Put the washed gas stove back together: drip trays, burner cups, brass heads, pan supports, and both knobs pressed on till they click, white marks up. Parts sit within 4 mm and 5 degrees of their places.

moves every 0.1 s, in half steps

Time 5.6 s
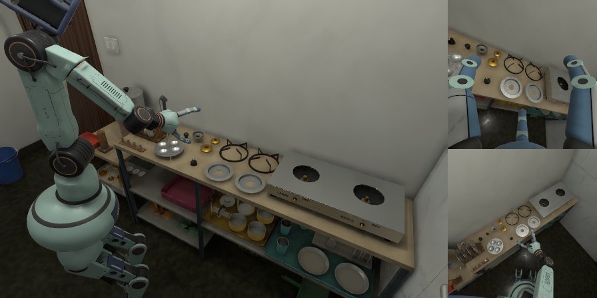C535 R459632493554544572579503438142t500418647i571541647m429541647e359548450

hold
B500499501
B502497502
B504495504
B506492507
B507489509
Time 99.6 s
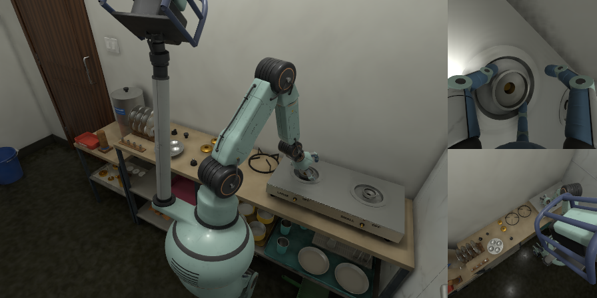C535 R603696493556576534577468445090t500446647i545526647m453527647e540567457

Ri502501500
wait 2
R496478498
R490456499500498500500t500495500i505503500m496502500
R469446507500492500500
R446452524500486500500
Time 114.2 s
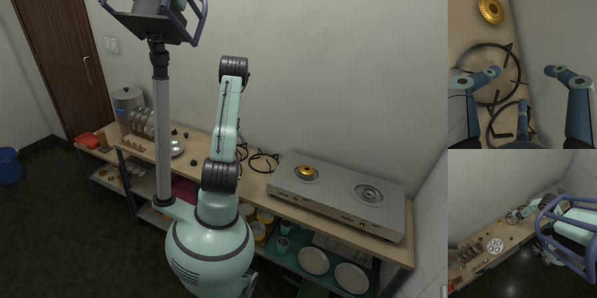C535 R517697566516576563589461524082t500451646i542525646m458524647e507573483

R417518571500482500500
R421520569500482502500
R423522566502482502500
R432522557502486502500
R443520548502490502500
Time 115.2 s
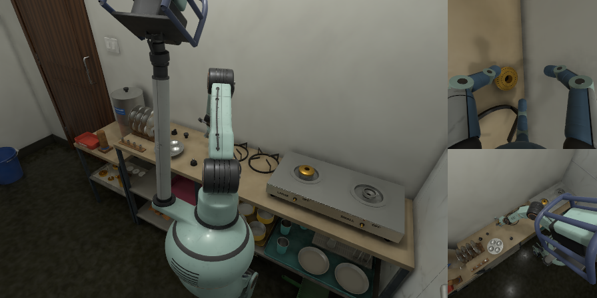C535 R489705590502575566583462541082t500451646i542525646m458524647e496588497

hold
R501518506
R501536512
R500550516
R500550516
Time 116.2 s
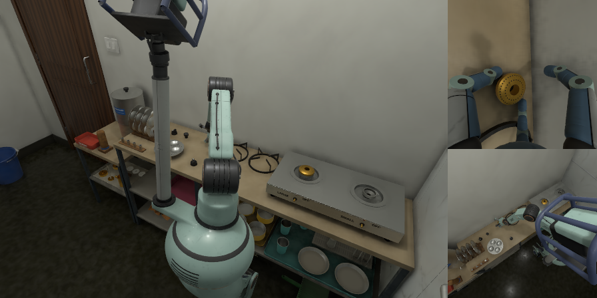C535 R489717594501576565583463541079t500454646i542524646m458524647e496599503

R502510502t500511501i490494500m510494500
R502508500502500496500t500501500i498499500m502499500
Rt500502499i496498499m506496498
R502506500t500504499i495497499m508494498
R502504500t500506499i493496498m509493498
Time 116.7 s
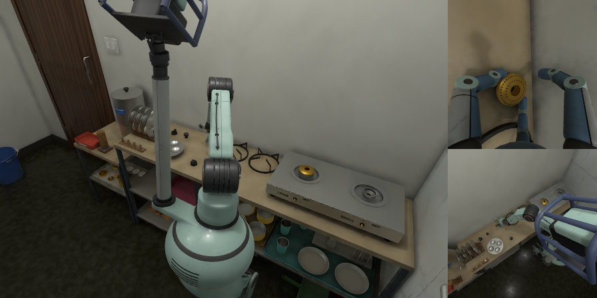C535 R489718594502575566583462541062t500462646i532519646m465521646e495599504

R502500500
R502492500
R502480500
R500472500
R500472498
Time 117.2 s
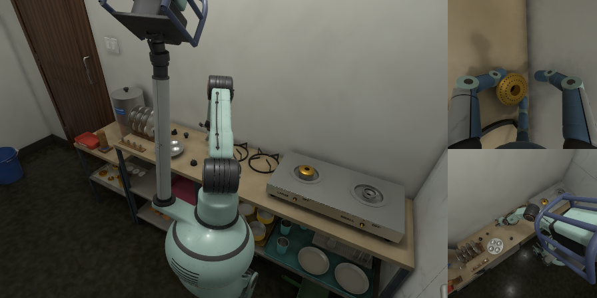C535 R489715594502575566583462541057t500461646i528516644m467521646e495597502

R500474498t500507499m506492499
R500484500
hold
hold
R506476497500498500500
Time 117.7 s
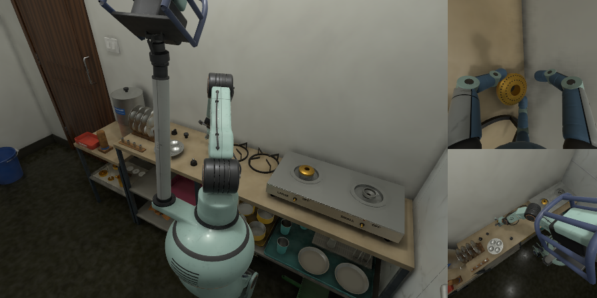C535 R489711594502575566583462541057t500462646i528516644m466521647e495594501

R513454491
R537446470500502500500
R561448451500508498500m506491498
R576450440500512498500
R580456437500514498500
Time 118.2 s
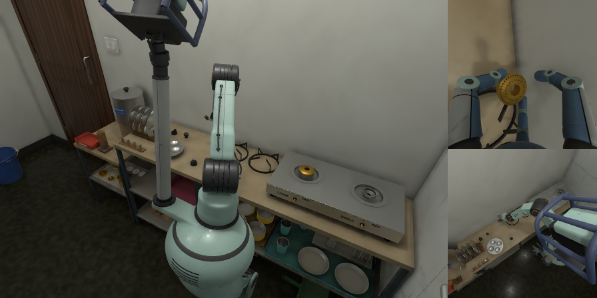C535 R501698585506575566584461537058t500462646i527516644m465521647e501581491

R582456435498516500500
R584456435498518500500
R584460435500518500500
R586464435500518500500
R585468433498520500500
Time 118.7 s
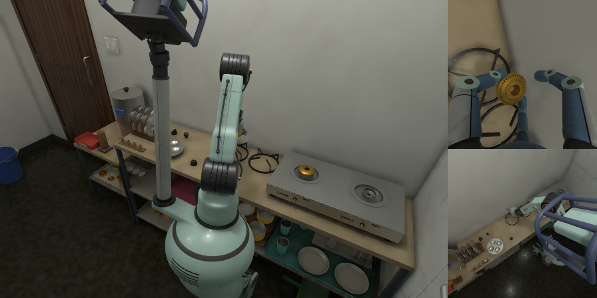C535 R523687567516575564589461524058t500461647i527516644m465520647e509568477

R585472433498522500500
R587476432500522500500
R589480430500522498500
R589486430500522498500
R587492432498524500500
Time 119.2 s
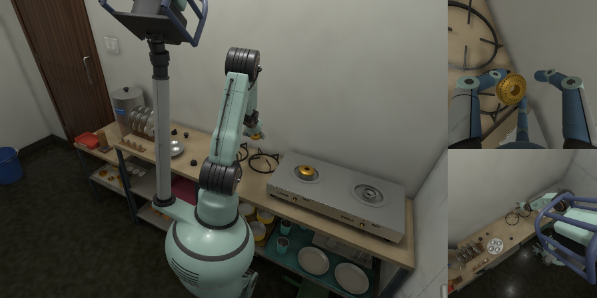C535 R547680548528575560592461506058t500461647i527516644m465520647e515561464

R589498430498526500500
R591500430498526498500
R589502430500524498500
R589500430500526498500
R589500430498526498500
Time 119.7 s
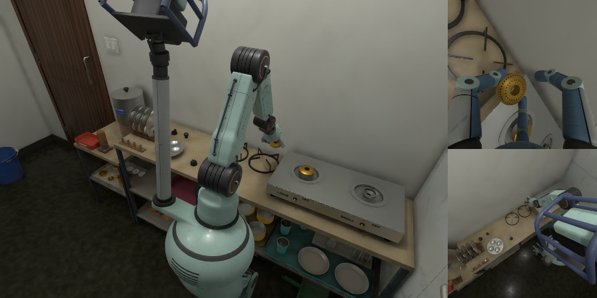C535 R572680529541575551591461485058t500461647i527516644m465520647e520559458

R587500432498526500500
R587500432500526500500
R589500432500526498500
R591500432500526498500
R589500432500526500500
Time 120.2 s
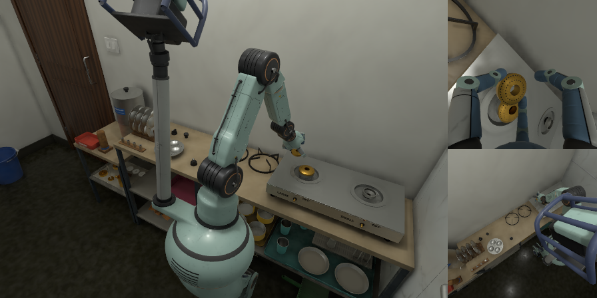C535 R596680510552575540585461464058t500461647i527516644m465520647e527560454

R589502430500524500500
R589500430500524500500
R589500430500524500500
R591500428500524500500
R589498432500524500500
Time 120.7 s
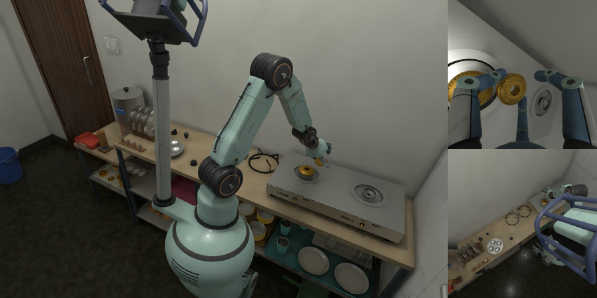C535 R620680491559576528575462446058t500461647i527516644m465520647e536562451

R589500430500524500500
R589500430502522500500
R589500430502520500500m505491498
R587500430500518498500
R587498430500518498500
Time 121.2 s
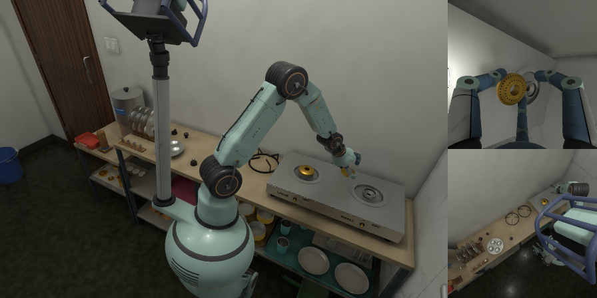C535 R644680472563576516563462432058t500461647i527516644m464520647e548568447

R587498428500518500500
R585502431500518500500
R561526449500512500500m508493498
R539546468500506498500
R516546484
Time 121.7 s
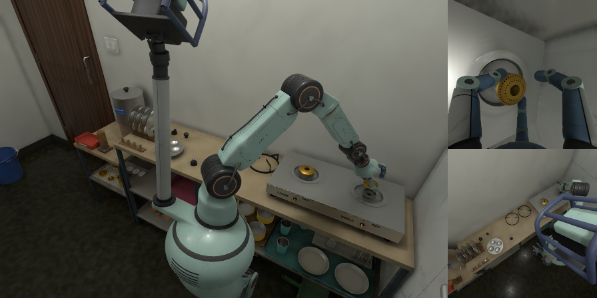C535 R663685457565576508554463424058t500461647i527516644m464520647e560577443

R505534493
R498518498
R498506500
hold
hold
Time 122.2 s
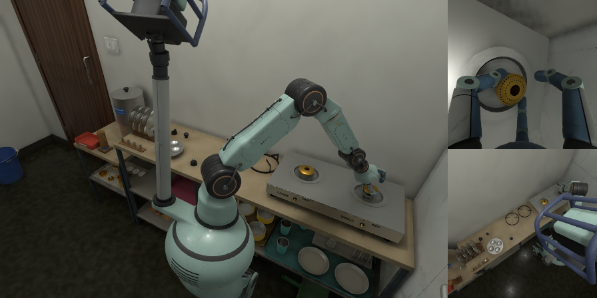C535 R663690457565575508553462424058t500462647i527516644m464520647e563580443

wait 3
R502498500
R502500498
R502504498
R500506498
R500508500
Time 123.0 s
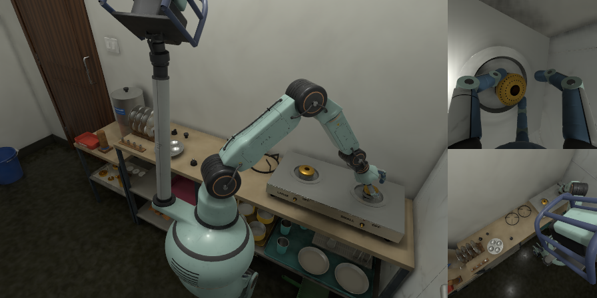C535 R664691456565575508553462424058t500462647i527516644m464520647e563580443

R500512500
R500512500
R500510500
R498506500
hold
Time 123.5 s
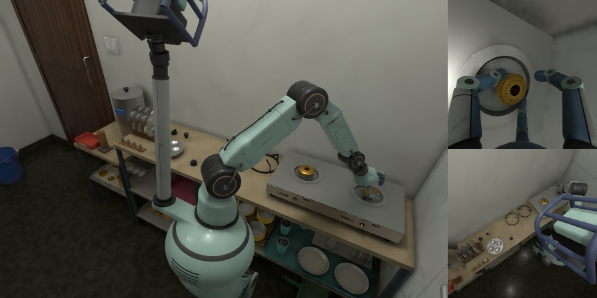C535 R664693456565575508553462424058t500462647i527516644m464520647e565582444

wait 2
R500502500t500503499m504496499
Rt500499500m501500500
Rt500498500i502501500m498501500
Rt500496500i504502500m496501500
Rt500494500i508505501m494502500
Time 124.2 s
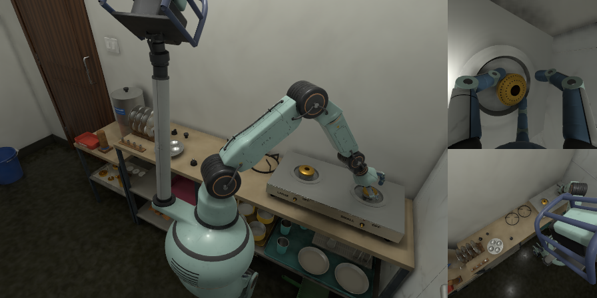C535 R664694456565575508553462424062t500459646i529517645m463522647e565582444

Ri508505502
Ri507504502m500501500
Rt500499500
Ri503501500
Rm501499500
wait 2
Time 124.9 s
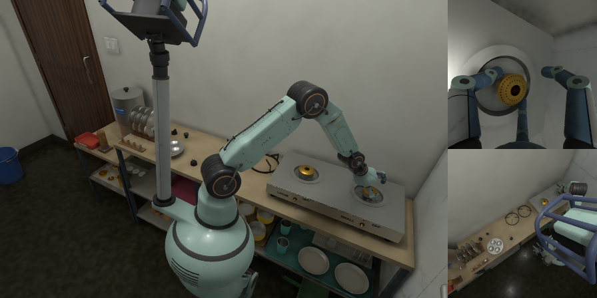C535 R664694456565575508553462424074t500455646i539522646m461523647e565582444

R498478500
R490456501t500506500i495497500m505497499
R471442511494492503500t500512500i490494500m511494499
R452444525486482505500t500512500i490494500m511494500
R434464543479470508500t500512500i490494500m510494500
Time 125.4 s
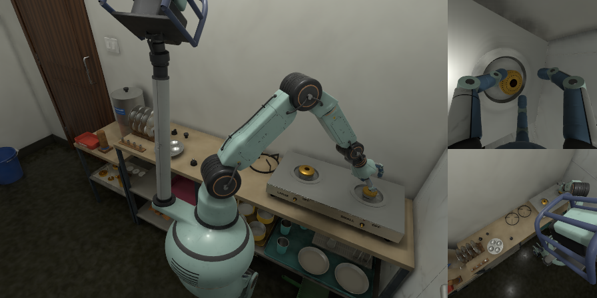C535 R658683459563577509559460430055t500465647i531518646m469518646e557574443

R420488559475460511500t500512500i490494500m510494500
R414498563473456511500t500502500i498499500m502499500
R412500564473452511500t500505498i493497498m507496498
R410500566473450513500t500501500i499500500m501500500
R412500566475450513500t500505499i495497499m505497499
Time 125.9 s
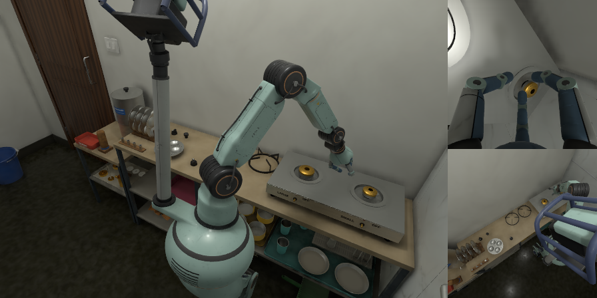C535 R634681475551585513584454471035t500475646i522513646m478513646e544566448

R412502566477448510500t500506499i494496498m506497498
R412502566477446510500t500500501i499500500m501500500
R416500563479448508500t500502499i497498499m503498499
R416500563479446508500t500499500i501501501m499501501
R418500561481446508500t500503499i497498499m503498499
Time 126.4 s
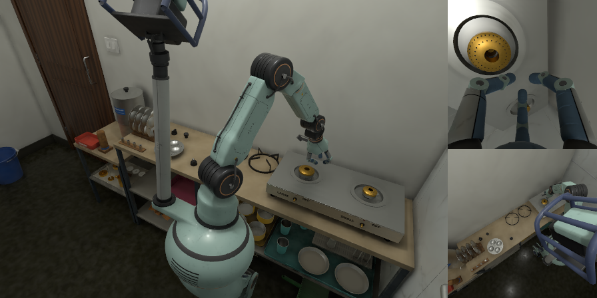C535 R611681492536592515589461524027t500478645i519511645m482511645e535562452

R418500561481444510500t500499501i501501501m499500501
R418500561481444508500t500503500i497498499m503498499
R420500559483446508500t500498501i502501501m498501501
R422506559485446508500i502501501m498501501
R423512556485446508500
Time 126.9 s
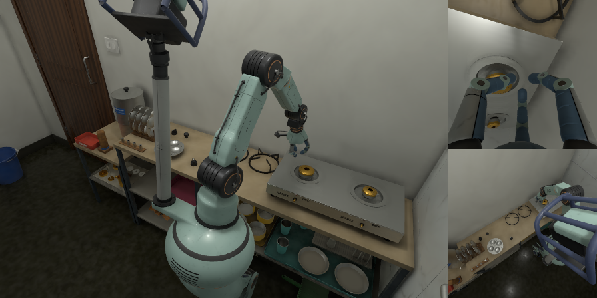C535 R588682508521597514565475572027t500478646i519511646m482511646e529561456

R423518556485444508500i501501501
R421522557487444507500
R421526557487444507500
R421530557487444507500
R425532556487446507500
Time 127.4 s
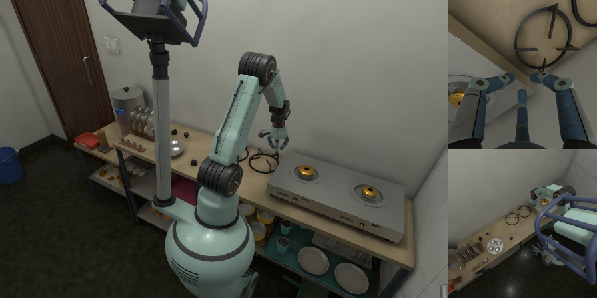C535 R567688523509599508520490597030t500477646i520512646m481511646e526566466

R425534556487446509500
R433532549491452507500
R442528540493460507500
R457520529494470505500
R476512519496482502500
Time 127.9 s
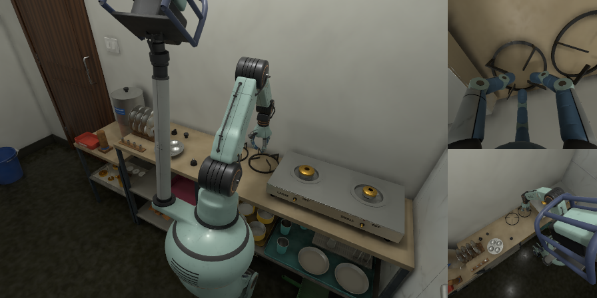C535 R550696535501600501480499598030t500477646i520512646m481511646e524573477

R487506509498490502500
hold
hold
hold
R500520498500500500500
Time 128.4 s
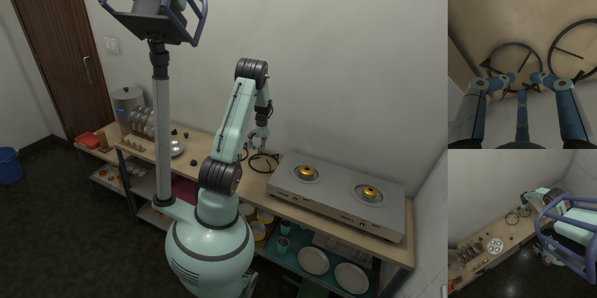C535 R548697537500600500475500597030t500477646i520512646m481511646e523574479

R500542498498498500500
R500554498498496502500
R500556498
R500548496500498500500
R500532498
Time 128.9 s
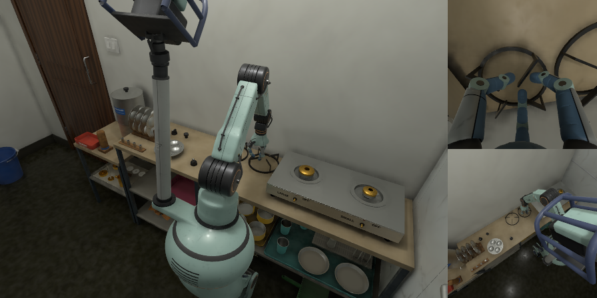C535 R548710536499600499473501596030t500477646i520512646m481511646e526581485

R498516500
hold
R500500500
Rt500504500i496498500m503498500
hold
Rt500504500i496497500m503498500
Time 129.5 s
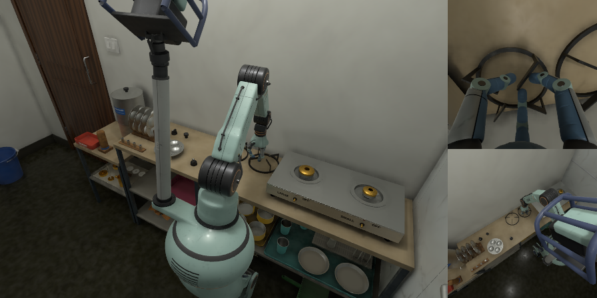C535 R548712536499600499473501596025t500480646i517510647m482510646e527582485

Rt500504500i496497500m504498500
Rt500504500i496497500
Rt500504500i496498500m504498500
Rt500504500i495498500m504498500
Rt500504500i495497500
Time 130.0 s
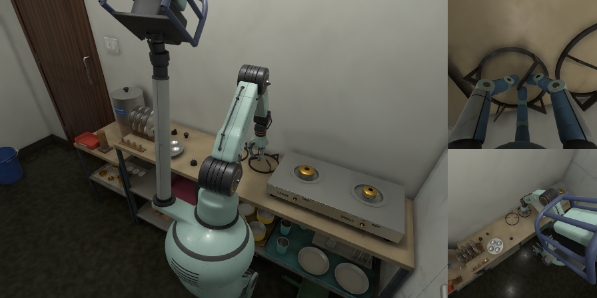C535 R548711536499600499473501596013t500486646i512507647m487507646e526582485

Rt500504500i495497499m504498500
Rt500504500i495496499m504498500
Rt500499500i495496499m504498500
Rm504497500
Rt500507497i492495495m507495496
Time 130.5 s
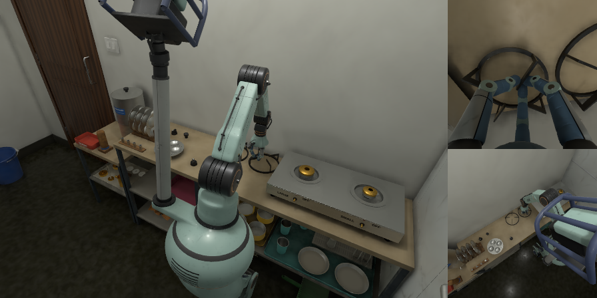C535 R548711536499600499473501596005t500487647i507505647m492505647e526582485

Rt500522488i477486481m523486482
Rt500533477i465479463m534480464
Rt500534473i463477457m536478458
R500498500500500498500i464477458m536479460
R498492500499500492500
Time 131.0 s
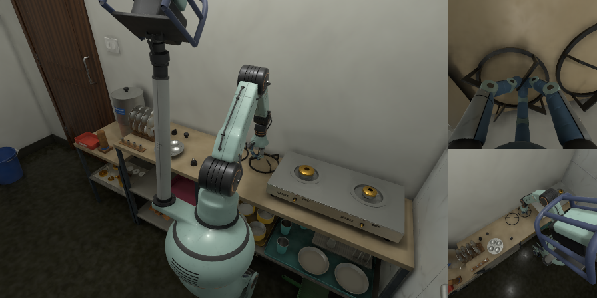C535 R548712536500600499473501596000t500491645i504504645m495504645e526582486

R496486500500500484500t500532475
R496478500502500480500i464477459
R496472500500500482500
R498468500501500490500
R498474500500500496500
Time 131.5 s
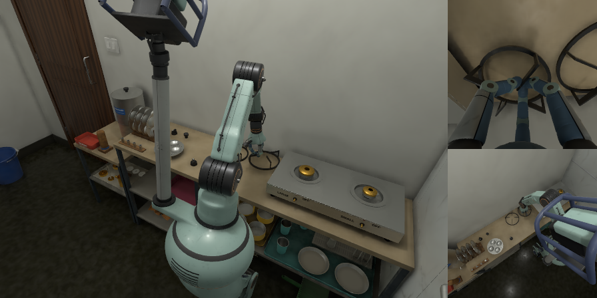C535 R548706536513599499473504596000t500491645i504504645m495504645e521577483

R500484500
hold
hold
R500500498
R500496498
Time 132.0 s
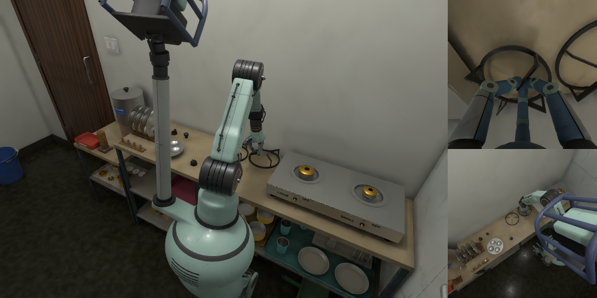C535 R548704536514599499473505596000t500491645i504504645m495504645e521576482

R500476500
R500452500
R504424496
R511408491
R535416472
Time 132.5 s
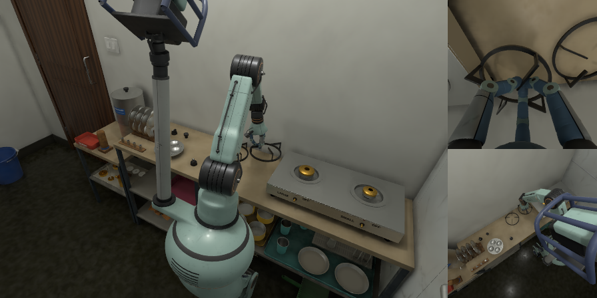C535 R549689535514599499473505596000t500491645i504504645m495504645e519569475

R561434451500502500500
R578450439
R582460437500504498500
R582468435
R585474431498504500500
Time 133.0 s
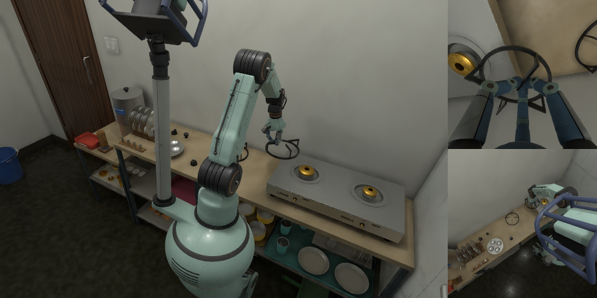C535 R569676519513599499475504597000t500491645i504504645m495504645e522562461

R585482433498504500500
R587488430500504498500
R585494433500504498500
R589496430500504498500
R587500432
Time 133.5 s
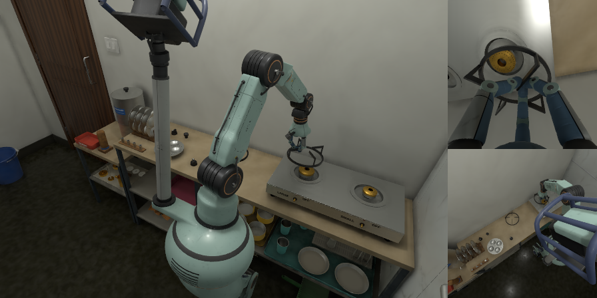C535 R592673501512599499479504598000t500491645i504504645m495504645e530561455

R585500433500502498500
R587498430
R587498430
R585498433
R585498431500500498500
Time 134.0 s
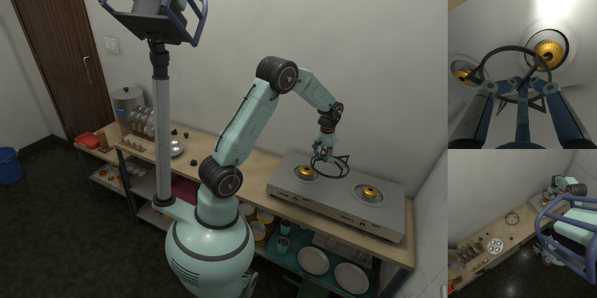C535 R615673482512599499480503598000t500491645i504504645m495504645e541565451

R587498430
R585498431502498498500
R587498430502496496500
R585500431502494496500
R583504433502494498500
